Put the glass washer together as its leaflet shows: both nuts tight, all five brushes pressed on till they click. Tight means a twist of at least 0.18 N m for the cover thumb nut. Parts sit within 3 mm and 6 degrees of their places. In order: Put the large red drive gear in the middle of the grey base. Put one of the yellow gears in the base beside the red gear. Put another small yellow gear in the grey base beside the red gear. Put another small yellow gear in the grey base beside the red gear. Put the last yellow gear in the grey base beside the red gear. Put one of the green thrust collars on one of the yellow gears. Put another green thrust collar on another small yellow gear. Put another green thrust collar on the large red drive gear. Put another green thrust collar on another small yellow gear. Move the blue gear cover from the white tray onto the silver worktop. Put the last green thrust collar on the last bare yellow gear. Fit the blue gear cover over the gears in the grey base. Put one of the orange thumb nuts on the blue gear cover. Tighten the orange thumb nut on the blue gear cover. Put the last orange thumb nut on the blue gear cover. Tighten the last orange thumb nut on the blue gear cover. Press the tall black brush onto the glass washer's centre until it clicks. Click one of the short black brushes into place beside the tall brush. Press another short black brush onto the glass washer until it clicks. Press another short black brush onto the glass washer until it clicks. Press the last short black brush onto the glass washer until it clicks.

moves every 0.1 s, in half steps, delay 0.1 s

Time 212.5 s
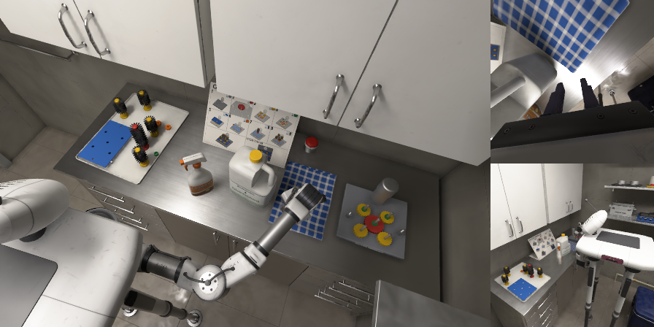C558 R543743346488598518548522415031e484709278

B470539507
B468542508
B467543508
B467543509
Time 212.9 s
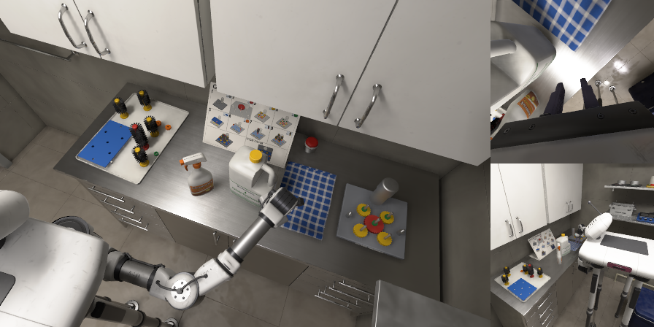C558 R524743342488598518550522416031e466709273

B467542508
B469540508
B472536507
B477531506
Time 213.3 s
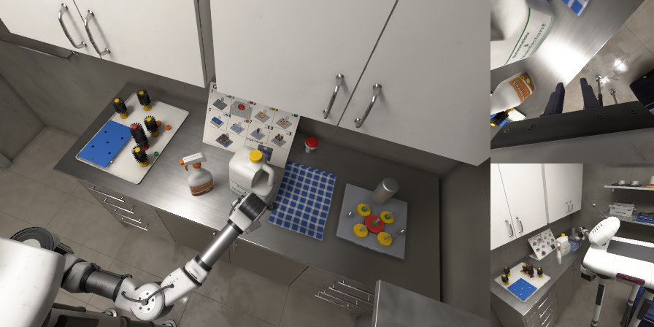C558 R501743337487598518552522417031e445709266

B481525505
B486518504
B491511502
hold
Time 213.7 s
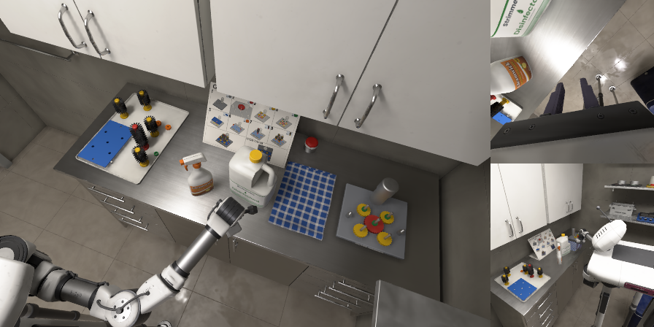C558 R487743333487598518553522418031e432709261

hold
hold
hold
hold
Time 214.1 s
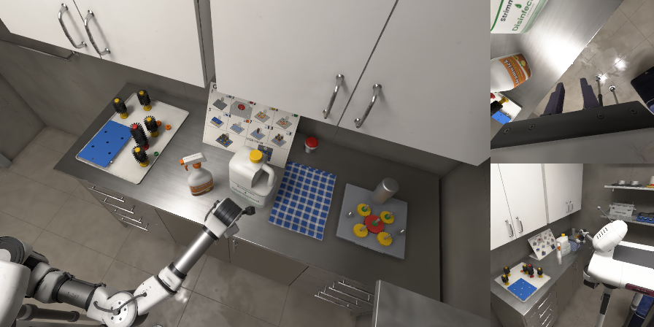C558 R487743333487598518553522418031e431709261

R476494512499504502500
R449488525499508502500
R423478539497510503500
R406474546496514505500
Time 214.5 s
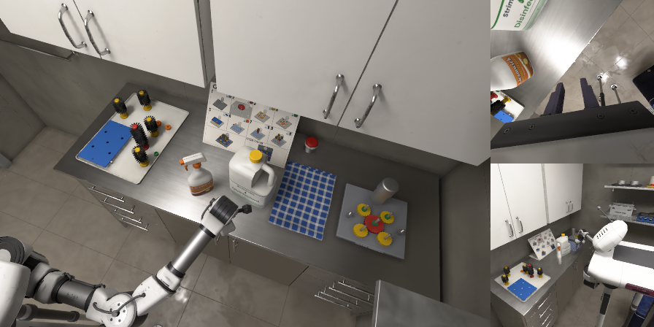C558 R482742335487598518551522417031e431709259

R398472552496514505500
R396474552498516506500
R396472552498516506500
R396474552496516507500
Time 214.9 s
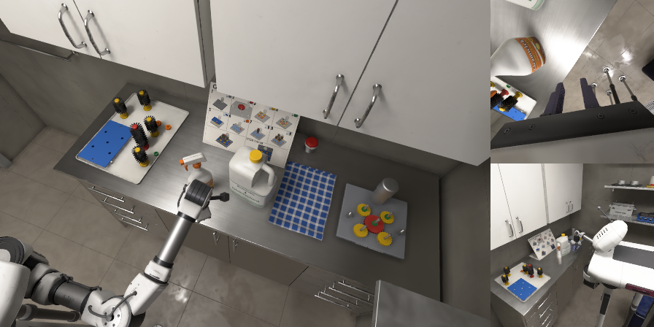C558 R462737344486598516542521412031e430706257

R396472552496514507500
R396472552498514508500
R396472552498514506500
R396474554496514505500
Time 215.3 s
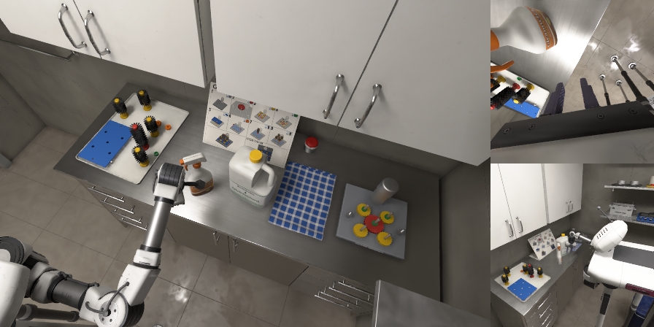C558 R441732354484597516531520407031e430701260

R402480560496514507500
R410488570494514507500
R425502583491512504500
R438514595489510503500
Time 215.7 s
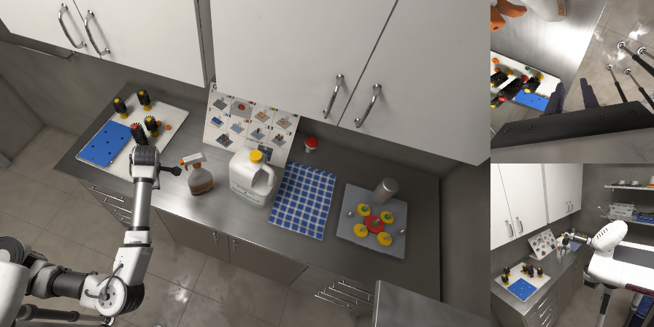C558 R421728366483597514521518404031e430694270

R449522602488510505500
R454524604486510504500
R463530604485512508500
R471536604484514512500e485524629
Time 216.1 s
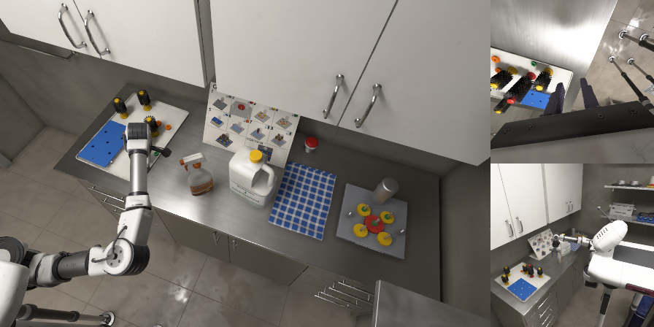C558 R411731383481598508514511402031e430690293

R482544603483516518500
R488548603482516520500
R490554601484518520500
R490560597487518517500
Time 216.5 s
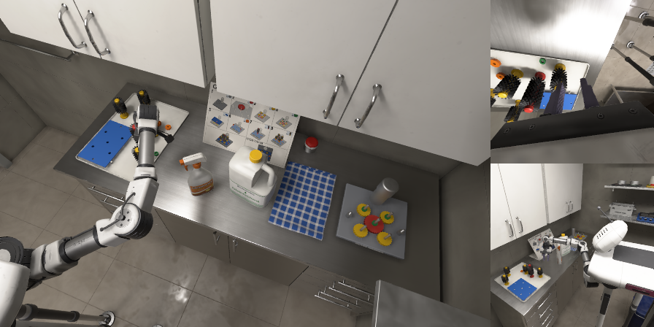C558 R405739407471595497503497400031e425696319

R490578580495518511500
R489596561503520503500
R491606547509520496500
R491604539514518494500
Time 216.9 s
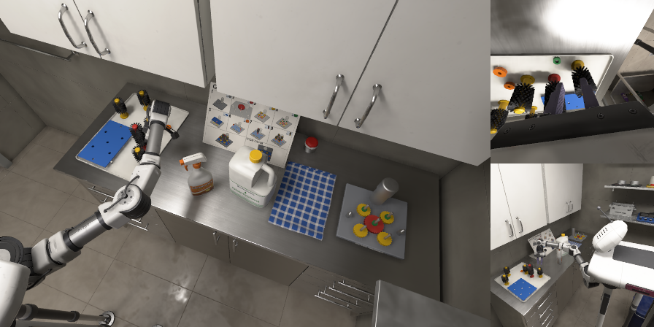C558 R402754423462592496490492401031e419706335

R493588525512514495500
R496564513507510496500
R500534506
R501512502
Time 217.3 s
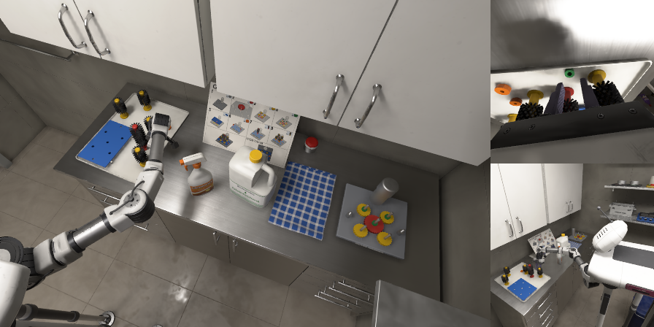C558 R400772429465594506480499402031e420714335

R502502501502500501500
hold
hold
hold
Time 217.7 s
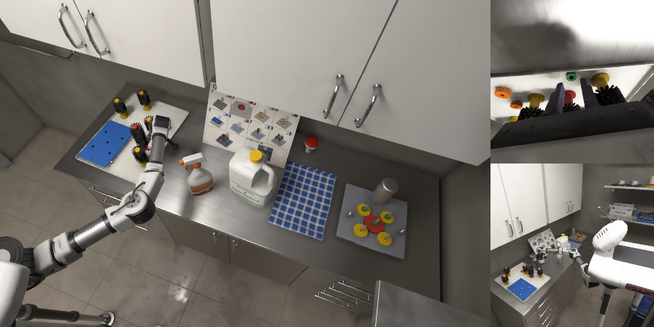C558 R401773430466594507480500402031e420715335

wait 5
R496514501
R489526503
R489534503
R495530503
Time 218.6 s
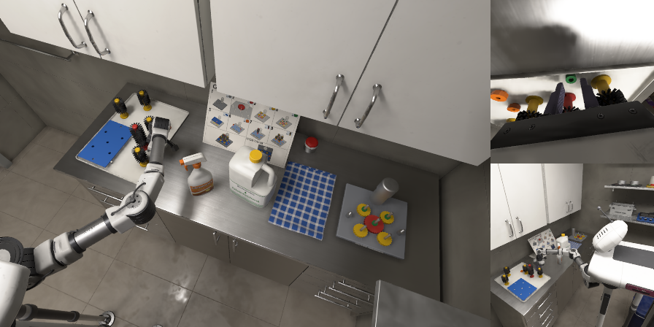C558 R399777430466594507480500402031e420716335

R500520500
R500508500
hold
R500500500500500500479
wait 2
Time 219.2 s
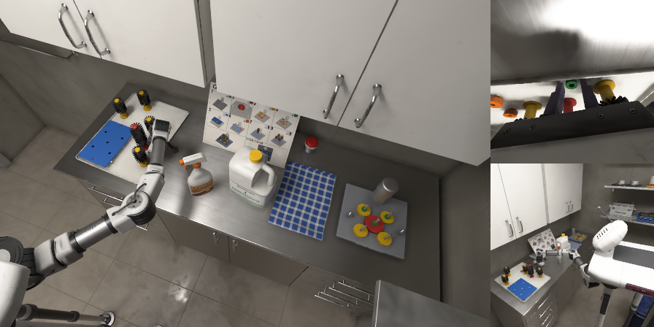C558 R399780430466594507480500402031e420718335

hold
hold
hold
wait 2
R499472502501502498500
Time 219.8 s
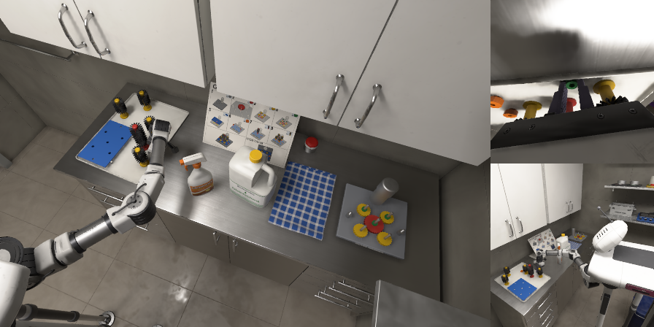C558 R399780430466594507480500402021e420718335

R499440502501504496500
R498406501500506494500
R498392501500508494500
R497382503500510492500
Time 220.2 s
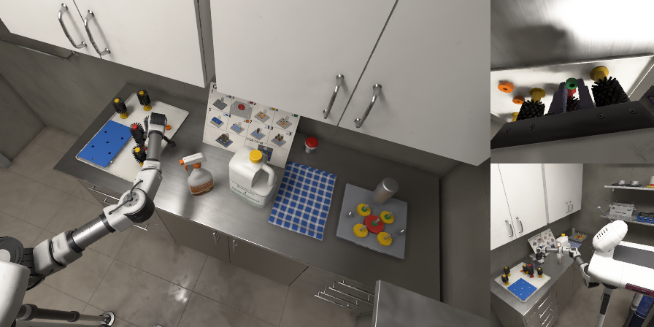C558 R399767430469595509477501403021e420712335

R497388503500510492500
R497408503500508494500
R498434501501506496500
R499466502
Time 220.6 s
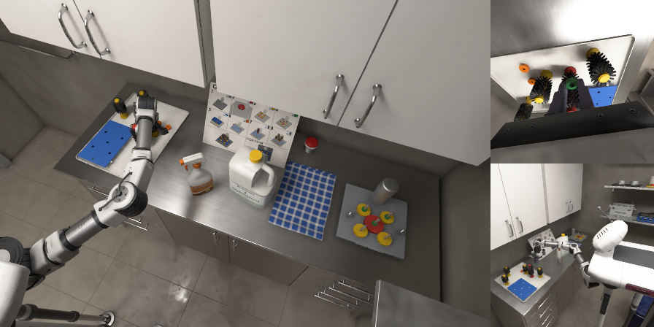C558 R398746431474596511471503404021e418699334

R500488500
hold
hold
B502498499
B506493497
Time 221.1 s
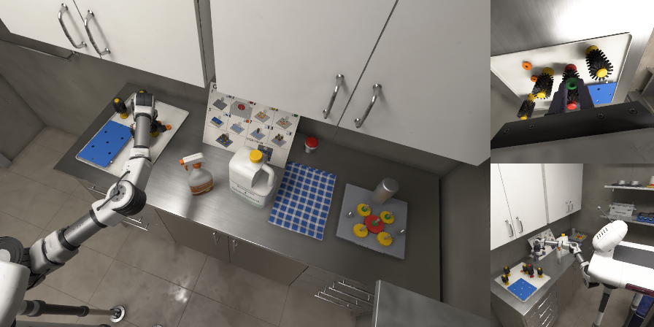C558 R398743431475596511470503405021e417696334

B512486494
B518478491
B524471488
B528465486
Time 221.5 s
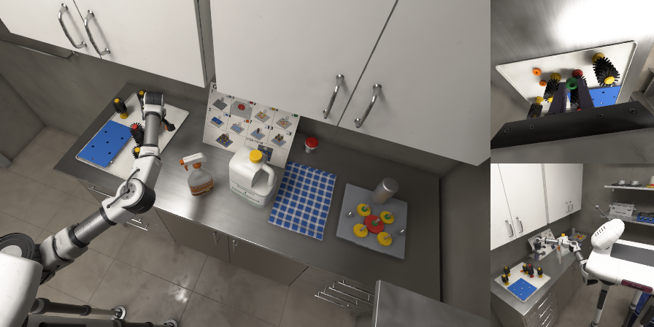C558 R409743434475596512468504405021e424696336

B531461484
B533458483
B535457482
B535457482
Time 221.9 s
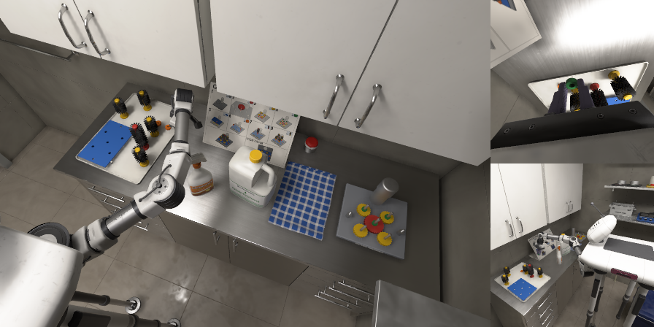C558 R437743439476596513464503407021e446696341

B533459483
B530463485
B526468487
B521474489
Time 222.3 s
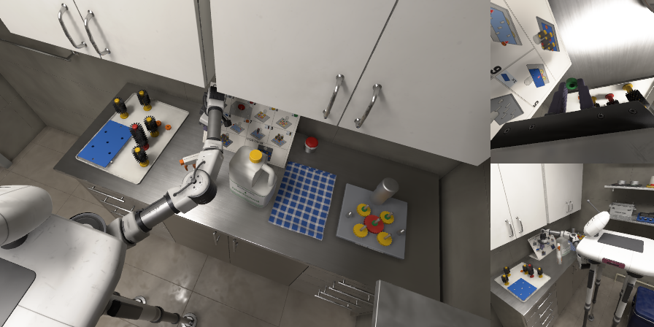C558 R465743444476596514460503409021e471696345

B515481492
B509489495
hold
B501496498
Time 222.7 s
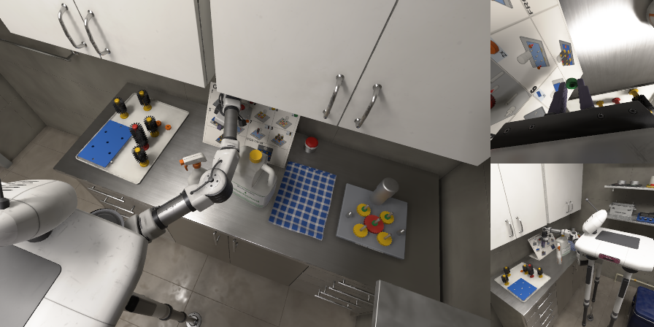C558 R478744446476596515458503409021e483696347

B502490496
B504482494
B505475492
B506470490
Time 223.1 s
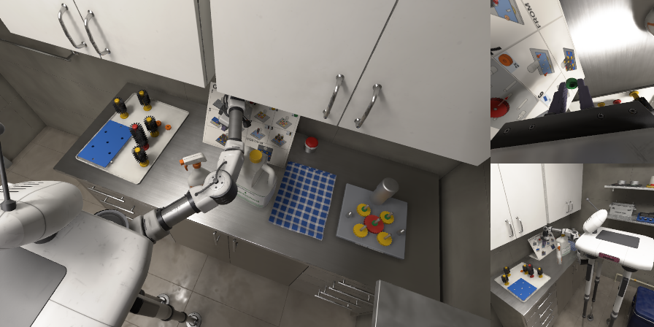C558 R484743444477596515457503410021e488696346

B508465488
B509462487
B509458486
B509457485
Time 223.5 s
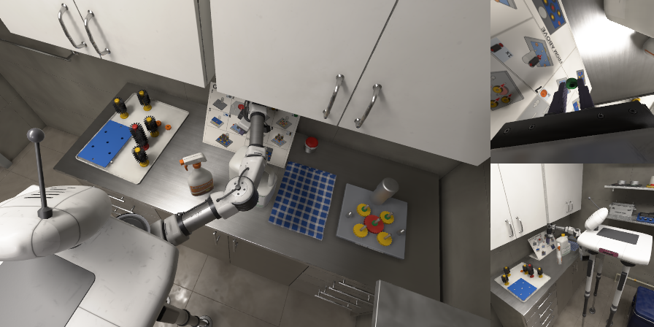C558 R505743439477596516454503411021e504696341

B509456484
B509456484
B509457485
B509459486
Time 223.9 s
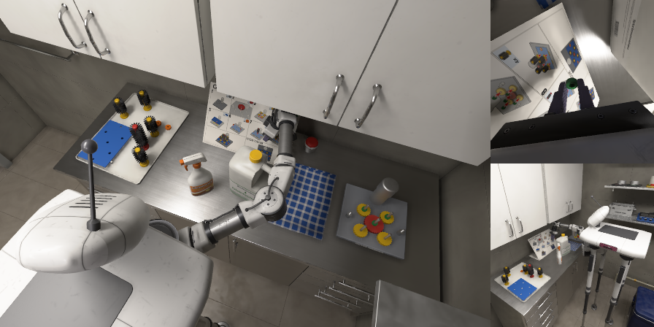C558 R532743431478596517450503414021e526696333

B508462487
B507466488
B506472490
B505477492
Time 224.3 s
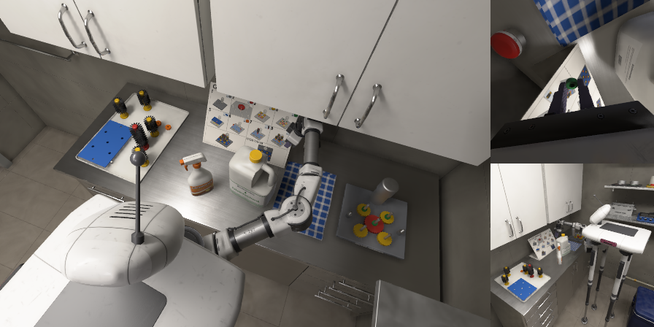C558 R551743425478596517447503415021e545696326

B504483495
B502490497
hold
hold
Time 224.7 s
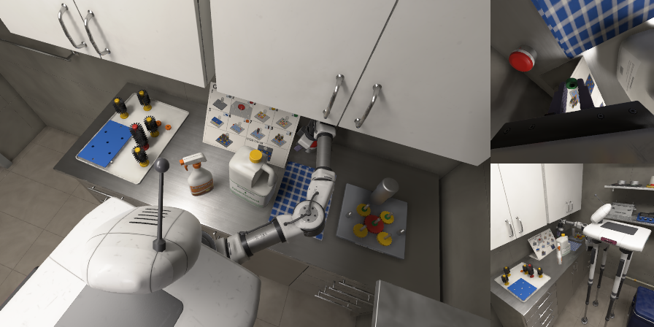C558 R562743421479596518445503416021e554696323

hold
hold
hold
hold
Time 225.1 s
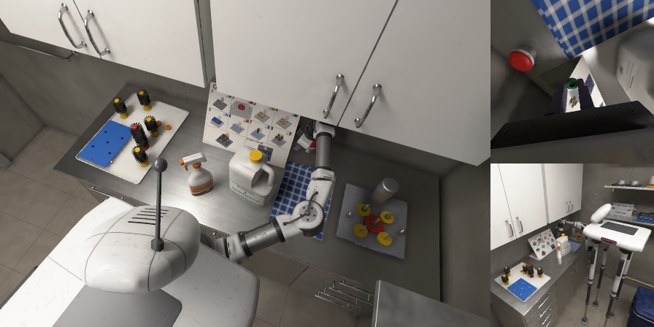C558 R562743421479596518446503416021e554696323

hold
R516504480500504500500
R535506458501510502500
R556510433501516502500
R566512419501518502500
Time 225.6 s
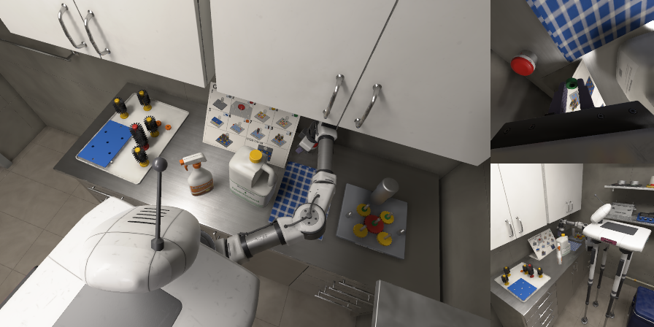C558 R565744417479596519443503418021e555696319

R570514412501520502500
R570512412501520502500
R572514412501520502500
R572514412499520504500
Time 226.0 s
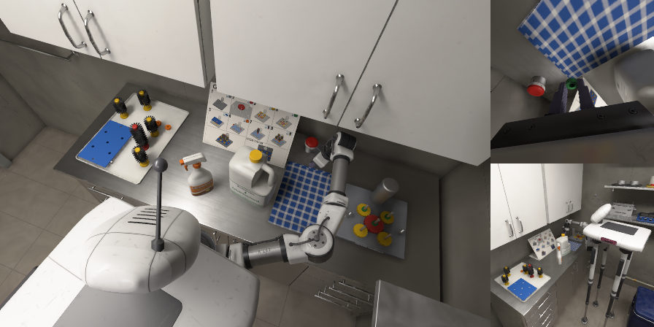C558 R579746400480595523432504426021e558698302

R573514410499520504500
R573514410501520502500
R573514410501520502500
R570514412501520502500
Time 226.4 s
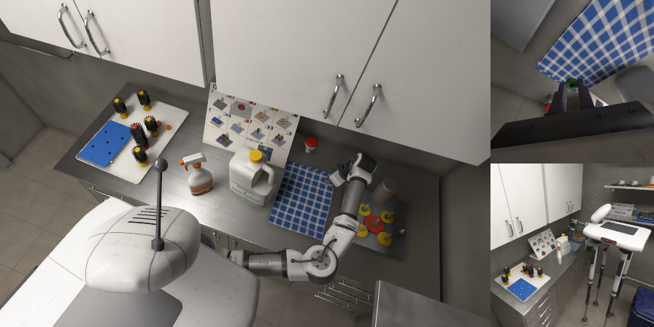C558 R593749383482595526423502437021e559699289

R570514412501520502500
R572516412501520502500
R572516412499520502500
R572514412499520502500
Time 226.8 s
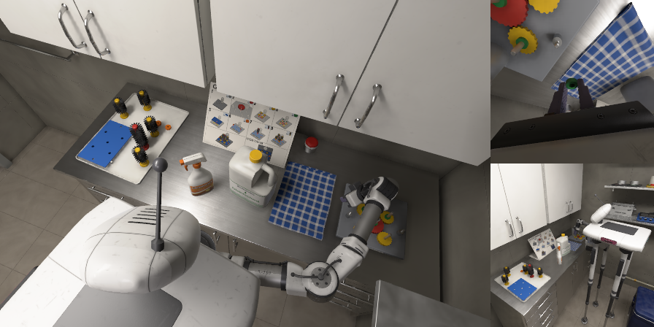C558 R608752365483594530414501448021e558702279

R569514416500520500500
R563514422502518501500
R545516442502512501500
R529516464499508502500
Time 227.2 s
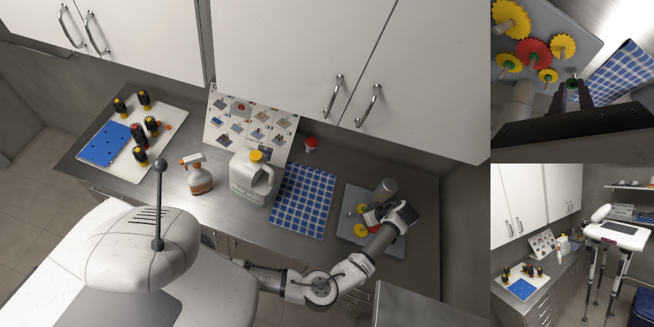C558 R622755348487594532408501460021e558705274

R512510487
R503504497
hold
hold
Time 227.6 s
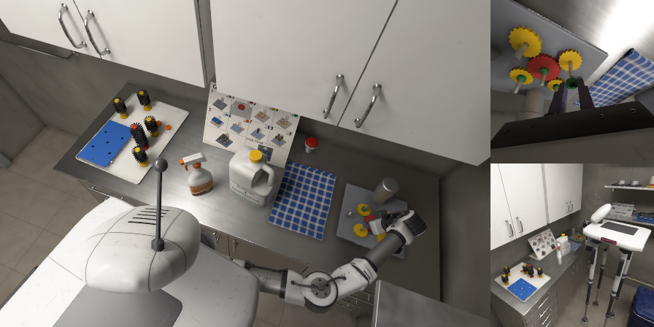C558 R626757343487594533407500463021e558706274

hold
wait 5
R498500501
hold
hold
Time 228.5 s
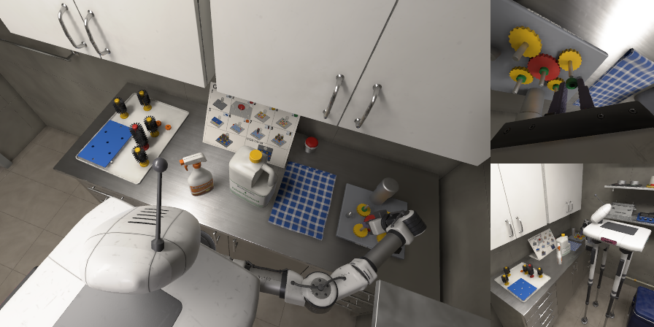C558 R625757343487594532407500463021e558706274

hold
R501510498502500499500
R501520498
R499526498
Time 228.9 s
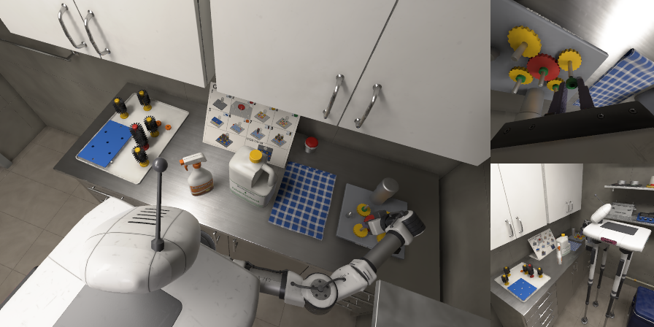C558 R625758343488593533407501464021e558706273

R500528500
R500542500
R500556500
R500556500
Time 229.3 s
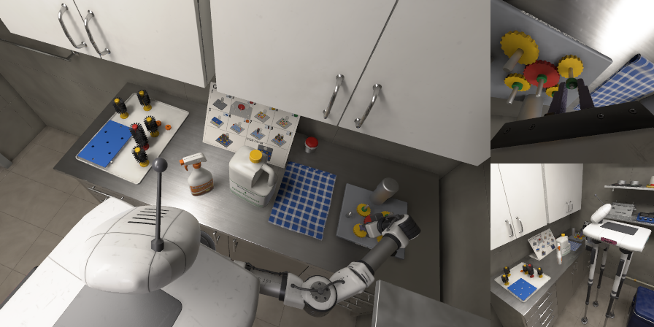C558 R625765343488593534407501463021e558710272

R498542499
R498524499
hold
hold
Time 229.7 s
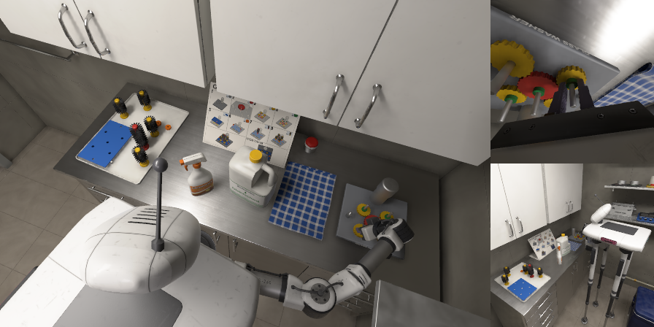C558 R625773343488593534407501464021e558714271

hold
R500500500500500500510
hold
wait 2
R500498500
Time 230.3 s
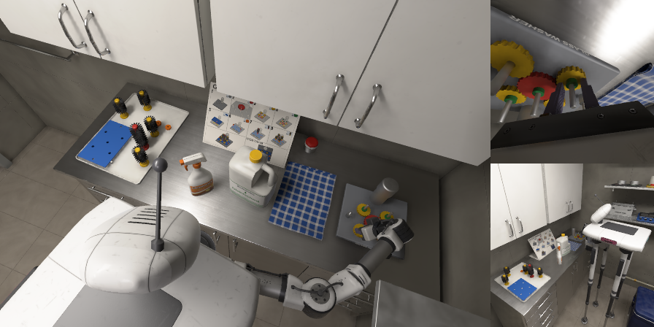C558 R625773343488593534407501464031e558714271

hold
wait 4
R498484499500496500540
R494470500501492498540
R487468503505482495540
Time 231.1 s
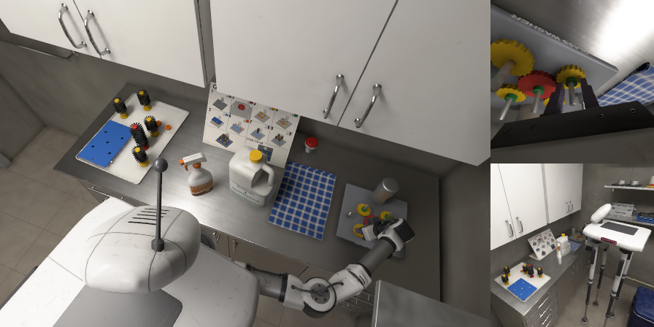C558 R625771343487593533408501462031e558714271

R480476505508474494540
R478478506508466492540
R475476508508464492540
R473474507510462493540
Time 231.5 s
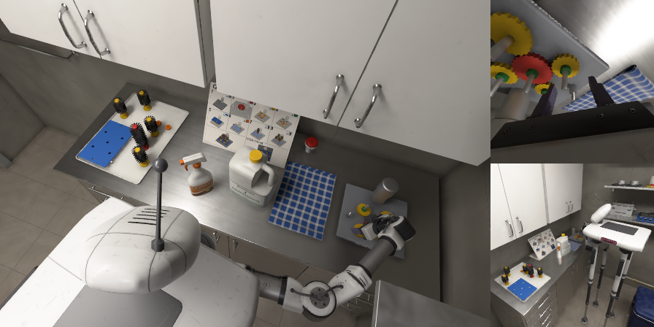C558 R621765344485592535417508445068e558712269

R471474506510462493529
R471476506510462493500
R473476507511462491500
R474476505511462491500
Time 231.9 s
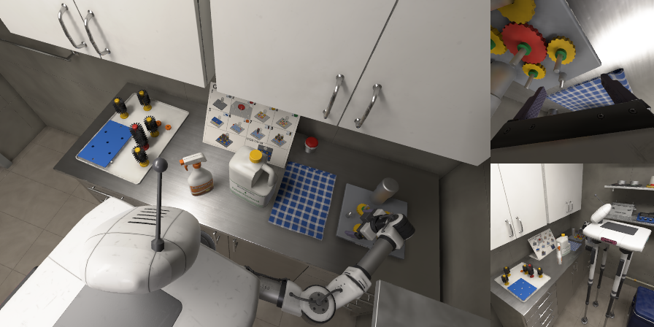C558 R615760346480591538435516426104e557711267

R474474505510462493500
R473474507510462493500
R473476507510462493500
R472476505511462491500
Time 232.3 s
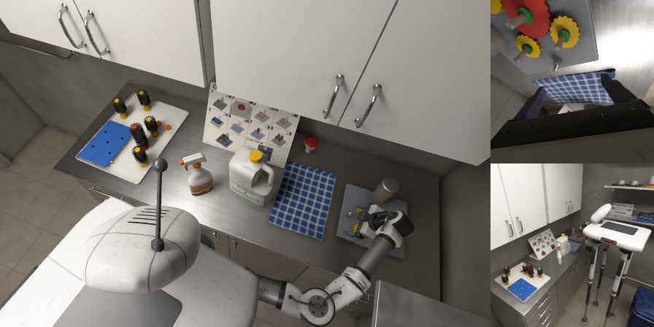C558 R610755347475589538458526413104e556711265

R472476505510462493500
R471474506510462493500
R473474507510462493500
R474474505511462491500
